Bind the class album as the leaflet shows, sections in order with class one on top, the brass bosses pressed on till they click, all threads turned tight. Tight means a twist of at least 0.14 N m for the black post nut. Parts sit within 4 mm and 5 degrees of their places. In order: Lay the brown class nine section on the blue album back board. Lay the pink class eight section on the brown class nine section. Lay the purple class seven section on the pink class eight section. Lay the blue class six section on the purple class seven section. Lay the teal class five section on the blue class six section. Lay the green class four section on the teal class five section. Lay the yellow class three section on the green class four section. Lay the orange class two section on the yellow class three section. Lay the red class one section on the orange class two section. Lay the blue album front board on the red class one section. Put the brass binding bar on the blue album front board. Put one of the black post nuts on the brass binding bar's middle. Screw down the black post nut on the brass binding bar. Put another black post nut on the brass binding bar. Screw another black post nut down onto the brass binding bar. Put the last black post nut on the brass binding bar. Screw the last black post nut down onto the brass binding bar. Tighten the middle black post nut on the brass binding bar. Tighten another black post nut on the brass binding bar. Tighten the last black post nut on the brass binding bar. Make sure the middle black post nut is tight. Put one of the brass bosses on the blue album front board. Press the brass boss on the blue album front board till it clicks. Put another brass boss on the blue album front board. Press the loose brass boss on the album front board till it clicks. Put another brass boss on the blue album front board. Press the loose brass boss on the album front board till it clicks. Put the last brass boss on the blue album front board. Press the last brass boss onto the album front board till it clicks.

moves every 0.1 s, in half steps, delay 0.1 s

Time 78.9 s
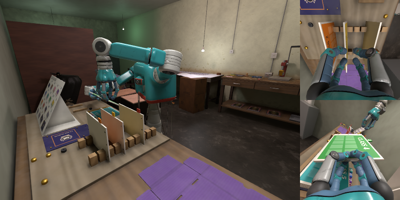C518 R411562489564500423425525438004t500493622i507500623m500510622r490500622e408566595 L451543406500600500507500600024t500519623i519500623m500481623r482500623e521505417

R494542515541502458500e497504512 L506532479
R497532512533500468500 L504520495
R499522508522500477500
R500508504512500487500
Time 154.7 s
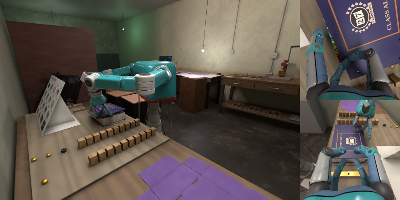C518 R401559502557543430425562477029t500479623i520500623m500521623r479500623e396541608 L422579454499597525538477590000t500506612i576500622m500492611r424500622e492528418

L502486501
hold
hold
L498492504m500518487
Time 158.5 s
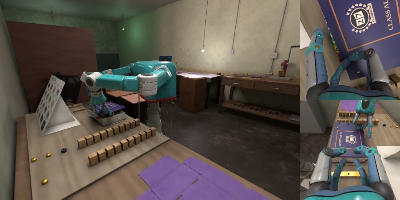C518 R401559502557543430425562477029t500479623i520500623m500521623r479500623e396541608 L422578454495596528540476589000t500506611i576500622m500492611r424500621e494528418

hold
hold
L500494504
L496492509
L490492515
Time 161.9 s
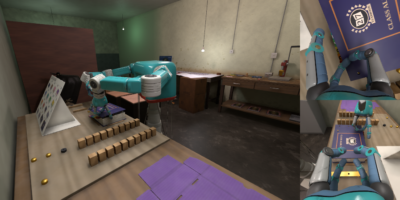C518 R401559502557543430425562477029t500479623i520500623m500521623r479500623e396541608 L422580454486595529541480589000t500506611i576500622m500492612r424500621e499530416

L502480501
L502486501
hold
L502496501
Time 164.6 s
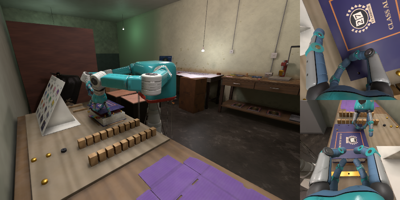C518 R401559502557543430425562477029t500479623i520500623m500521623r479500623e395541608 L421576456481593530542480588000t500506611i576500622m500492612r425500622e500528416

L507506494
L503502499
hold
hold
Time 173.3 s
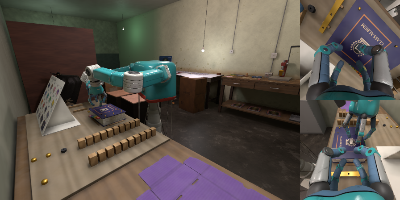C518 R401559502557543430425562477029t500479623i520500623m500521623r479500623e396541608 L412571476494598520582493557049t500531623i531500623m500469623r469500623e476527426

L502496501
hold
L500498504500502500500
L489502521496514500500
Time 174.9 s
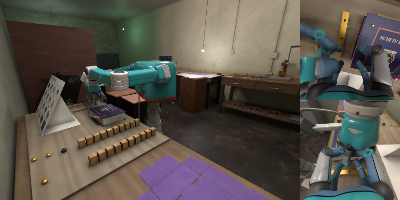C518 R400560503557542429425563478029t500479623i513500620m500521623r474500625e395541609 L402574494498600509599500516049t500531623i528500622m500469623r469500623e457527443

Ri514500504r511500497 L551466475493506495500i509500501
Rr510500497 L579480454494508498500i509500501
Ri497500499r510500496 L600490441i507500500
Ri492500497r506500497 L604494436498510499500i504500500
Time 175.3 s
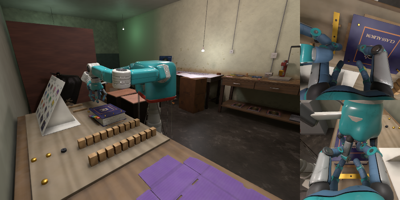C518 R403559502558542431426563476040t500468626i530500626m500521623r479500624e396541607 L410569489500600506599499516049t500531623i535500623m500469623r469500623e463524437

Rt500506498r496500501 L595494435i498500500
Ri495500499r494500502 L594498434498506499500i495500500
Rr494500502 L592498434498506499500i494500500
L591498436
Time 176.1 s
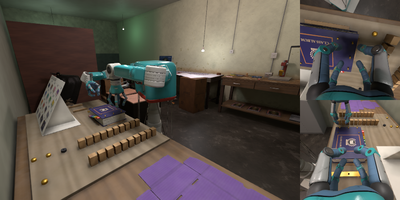C518 R401559502557543430425562477028t500480623i521500624m500521623r480500623e396541608 L449569461500600504600499507049t500531623i532500623m500469623r469500623e506518415

L453498541498506499500
L428498561498506499500
L418498570498504499500
L418496570497504501500
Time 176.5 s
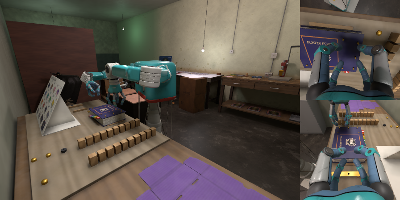C518 R401559502557543430425562477028t500480623i521500624m500521623r480500623e396541608 L442569468501600503600499502049t500531623i532500623m500469623r469500623e495520418

L418496570497504501500
L418498570499504502500
L418498570499504502500
L418496570499504502500
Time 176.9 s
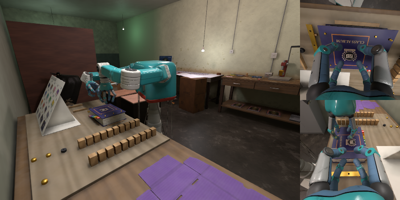C518 R401559502557543430425562477028t500480623i521500624m500521623r480500623e396541608 L424569483501600501600499499049t500531623i532500623m500469623r469500623e471524429

L419498571499504502500
L423500566499504502500
Ri502500500 L451498545499504502500
Rt500499500i509500503 L476492527m500496500
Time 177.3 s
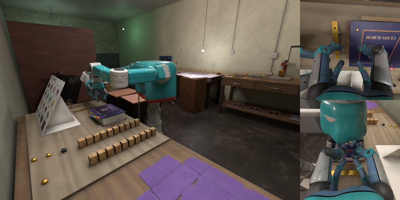C518 R398559503555543429424562479028t500480623i513500620m500521623r480500623e395541609 L406570496502600500600498498046t500531623i532500623m500472623r469500623e456524445

Ri514500506 Lm500495500
Ri517500507m500500501 Lm500494500
Ri519500507 Lm500493500
R526500485i521500507e501500481 L496490516m500493500e486490518
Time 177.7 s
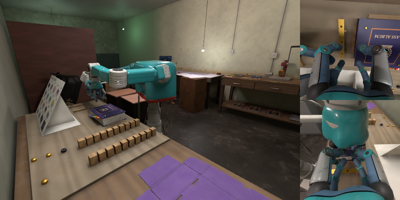C518 R398559504555542428425562479026t500481622i510500619m500521623r480500623e395541610 L404570498499600502600501498046t500531623i532500623m500472623r469500623e455525446

Rt500497502i522500507e500504483 L497488514m500493500e486494518
Rt500496502i524500507e499508482 Li500500499e484502519
R526498485i525500507e497512481 Lm500494500e484506519
Rt500496501i526500506e497514481 Le483508521
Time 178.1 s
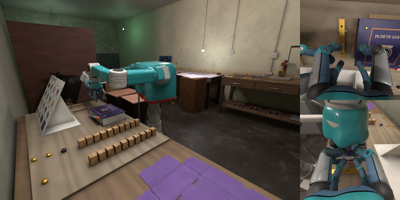C518 R398559504555542428425562479027t500480623i512500621m500521624r480500623e395542610 L404570498499600502600501498049t500531623i531500623m500469623r469500623e455526446

Ri527500506e495512481 Li501500500m500494501e483508521
R526500483i528500506e495510481 L498490516m500495501e483508521
Rt500496501i529500505e498512478 L498492516e485506522
R526500483i530500505 Le482504523
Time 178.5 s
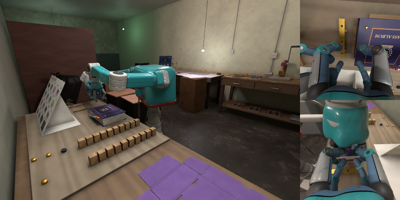C518 R398559504555542428425563479028t500480623i514500622m500521624r480500623e393546610 L404570498498600503600502499051t500531623i532500623m500467623r469500623e454529445

Ri531500505e502500479 Lm500497500e485496522
Rt500495501i532500505 Li500500501m500498500
Ri532500505 L498490516
Ri533500505 Lm500499499
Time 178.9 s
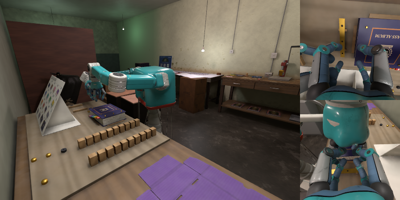C518 R398559504555541427425563479027t500480623i515500622m500521624r480500623e393547610 L404570498498600503600502499052t500531623i532500623m500466624r469500623e454530445

Ri534500505
Ri535500505 Li499500500m500499500
R526500483i536500504
R526498485t500494502i536500504e502500479 L498492516i498500500e484496524
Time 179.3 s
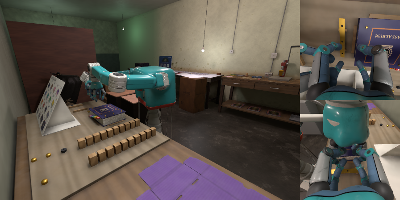C518 R398559504555541427425563479028t500480623i516500622m500521624r479500623e393547610 L404570498498600503600502499050t500531623i533500624m500468623r469500623e454531445

Ri537500504e498506478 L498492516e482502523
Ri537500504e496510477 Li498500499m500499500e481508525
Ri538500504e496510477 Le481510525
Ri539500503e496510477 Le481508525
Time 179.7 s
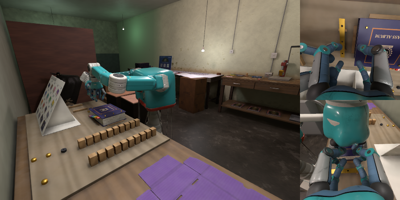C518 R398559504555541428425563479028t500480623i517500622m500521624r479500623e392549610 L404570498498600503600502499050t500531623i532500623m500468623r469500623e453533446

R526498483t500494502e499510476 Le481508525
R525500482i539500503e499508476 L500494517e481508525
R525500482i539500503e500504474 L500494517e485502526
Ri540500503 Le484498524
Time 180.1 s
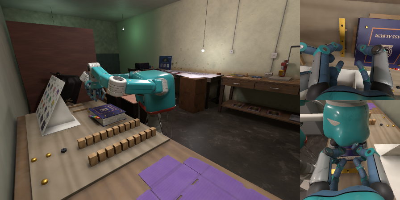C518 R398559504555541428425563479028t500480623i518500623m500521624r480500623e391552610 L403570498498600503600502499050t500531623i532500623m500468623r469500623e453536446

Rt500493502
Ri541500503 Lm500499499
Ri541500502
Ri542500502 Li499500501m500499500
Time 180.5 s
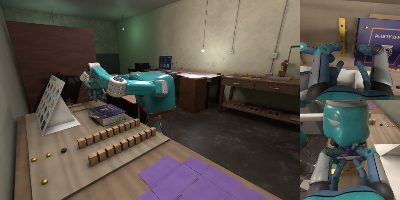C518 R398559504555541428425563479028t500480623i518500623m500521624r480500623e390553610 L404570498498600503600502499050t500531623i532500623m500468623r469500623e452537446

hold
R526500483 L500494517
R526498483e503498477 L500492517e483498526
Re501504477 Le481504527
Re499508476 Le481508527
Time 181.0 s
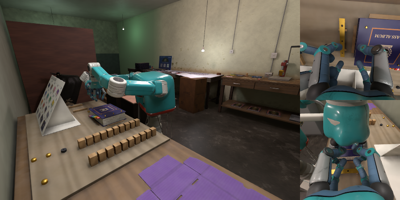C518 R398559504555541428425563479028t500480623i518500623m500521624r480500623e390553610 L404569498498600503600502499050t500531623i532500624m500468623r469500623e452537446

Re497510475 Le481506527
R525498482e497510475 Li498500499e481508527
Ri542500502e497510475 L500494517e480510528
R525500482 Le480508528
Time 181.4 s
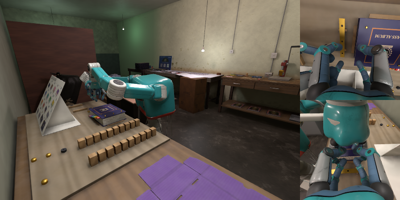C518 R398559504555541428425563479028t500480623i518500623m500521624r480500623e389557610 L404570498498600503600502499050t500531623i531500623m500468623r469500623e451541447

L500494517m500500501
hold
hold
Lm500500499
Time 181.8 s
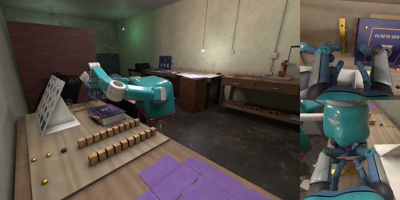C518 R398558504555541428425563478028t500480623i518500623m500521624r479500623e388558609 L404569498498600503600502499050t500531623i531500623m500468624r469500623e451543447

Rt500492502 Li500500501
hold
hold
L486512529493510495500i499500499m500498500e482486534
Ri543500502 L470532542i499500499e478482543
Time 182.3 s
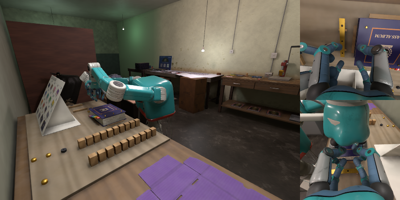C518 R398559504555541428425563478028t500480623i518500623m500521624r479500623e388558609 L404569498498600503600502499049t500531623i532500624m500469623r469500623e451543447

L473530541491512494500e475486546
R503496499500500500500m500499500 L503496499500500500500e501502498
R505496498 L507496499m500497501e500502500
Ri536500500 L501504503e488496519
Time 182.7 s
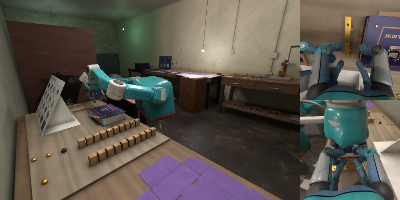C518 R395560506555540427426564479028t500480623i525500625m500521624r480500623e388560612 L401571499493599508600507501050t500531623i531500623m500468623r469500623e452542446

Ri529500500
Ri527500500 L503502510493504495500m500503500
Ri525500500m500501500 L505502509m500504500
R507492494i523500500
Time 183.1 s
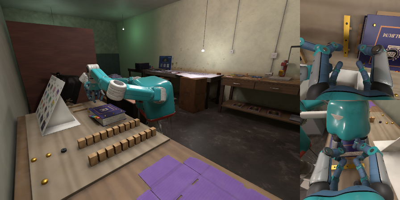C518 R395561507555541427425564480028t500479623i530500626m500520624r479500623e388560612 L400572498495600507600505501053t500531623i531500623m500464624r469500623e451542447

R505490498i522500501 Lm500505499
R500486504i520500501
R493482512i518500501 Lm500505499
R485476522i516500501 Li500500501
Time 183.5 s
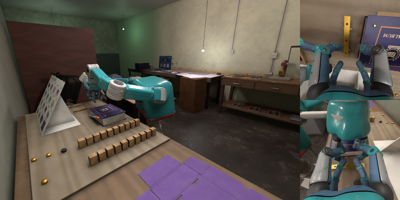C518 R394561507555542428425563480030t500478623i529500625m500521624r479500623e388560612 L400572499495600506600505500051t500531623i532500623m500467623r469500623e451541447

R475470529t500495501i515500501 Lm500504500
R471468540i508500501
R466470547t500505499i487500499 Lm500499500
R476476553507500505500t500506499i480500498 Li500500499
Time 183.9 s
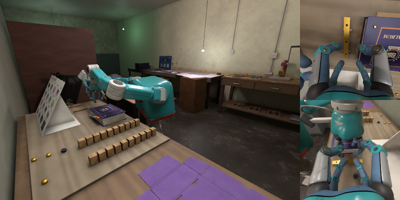C518 R390557512555542427425563480035t500473625i542500626m500521624r479500623e388558615 L400572500496600505600504500048t500531623i532500624m500470623r469500623e450541448

R493482560515500510500t500506499i482500497 Lm500498500
R505486573523500518500t500503499i489500497
R508488592531500524500
R508486603534500527500e517442565
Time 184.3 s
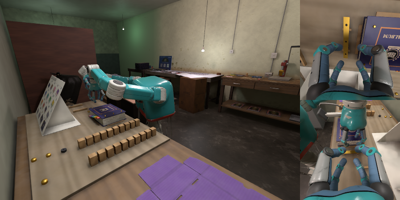C518 R386553527551553432421559486029t500479624i523500624m500521624r479500623e388552624 L401572500497600504600503499049t500531623i532500623m500469623r469500623e450541448

R507486604536500528500e522442563
R508486603537500526500e525446555
R510484603537500526500e526454552
R509486605536500528500
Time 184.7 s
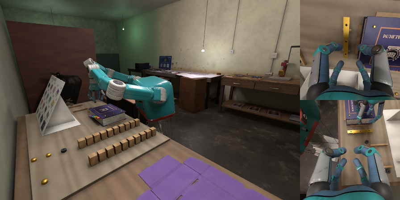C518 R387551549538577449410544500028t500479623i521500623m500521624r479500623e393540637 L401572500497600504600503499049t500531623i532500623m500469623r469500623e450541448

R508486603534500527500
R508486603537498526500
R510486603537498526500
R509488599535500525500e534470544
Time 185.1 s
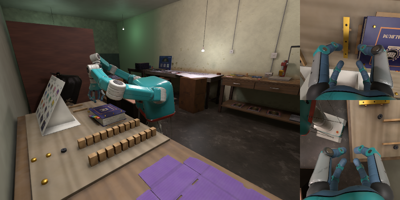C518 R388549572520594472403524509028t500479623i521500623m500521624r479500623e399533648 L401572500497600504600503499049t500531623i532500623m500469623r469500623e450542448

R508490592533500524500e542462545
R508490577527500519500e542464539
R507492557520500515500e534474529
R502494531512500507500e520484515
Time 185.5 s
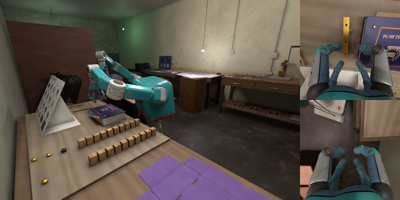C518 R390548592503600495401504513028t500479623i521500623m500521624r479500623e407526658 L401572500497600504600503499049t500531623i532500623m500469623r469500623e450542448

R502496512
hold
hold
L497516514496504498500e496494509
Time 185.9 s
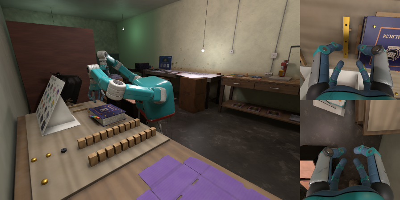C518 R390547596500600500401500513028t500479623i521500623m500521624r479500623e410524659 L401572500497600504600503499049t500531623i532500623m500469623r469500623e450542448

L490534524493508495500e489492521
L489538528493508495500e483502526
L491532522495508496500e482512523
L495520513e487508516
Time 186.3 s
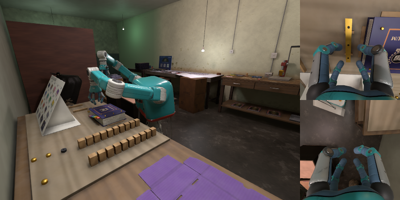C518 R390547596500600500401500513028t500479623i521500623m500521624r479500623e410524659 L399577503499600501600501496049t500531623i532500623m500469623r469500623e448541452

hold
hold
hold
L502508501
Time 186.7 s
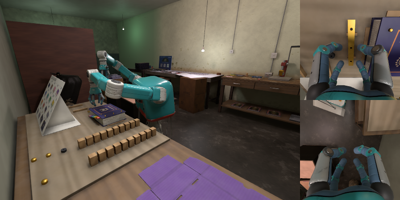C518 R390547596500600500401500513028t500479623i521500623m500521624r479500623e410524659 L398581505500600500600500493049t500531623i532500623m500469623r469500623e447542454

L501520503500502500500
L501528503
L501530503
L502528501
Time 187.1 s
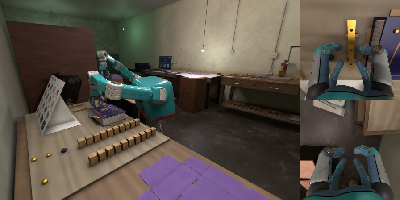C518 R390547596500600500401500513028t500479623i521500623m500521624r479500623e410524660 L398585505500600500600499492049t500531623i532500623m500469623r469500623e446544453

L502522501t500496500i496500500m500503500r504500500
L502514501m500504500r505500500
L502508501t500496500i496500500m500504500r505500500
Lt500496500i496500500m500504500r505500500
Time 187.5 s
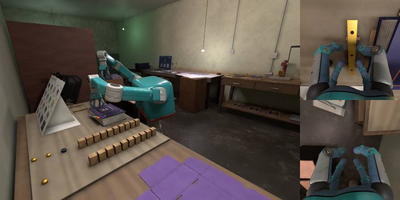C518 R390547596500600500401500513028t500479623i521500623m500521624r479500623e410524660 L398591505500600500600500492044t500528623i530500623m500471623r471500623e446547453

Lt500496500i496500500m500504500r501500500
L502498501t500496500i496500500m500504500r499500500
Lt500496500i496500500m500504500
Lt500495500i496500500m500504500
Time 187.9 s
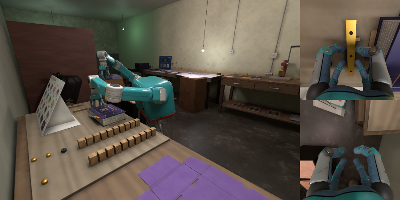C518 R390547596500600500401500513028t500479623i521500623m500521624r479500623e410524660 L398591505500600500600500492035t500524623i525500623m500475623r474500623e446547452

Lt500495500i496500500m500504500
Lt500495500i496500500m500504500
Lt500501500i498500500m500504500
Lt500501500i501500500m500505500
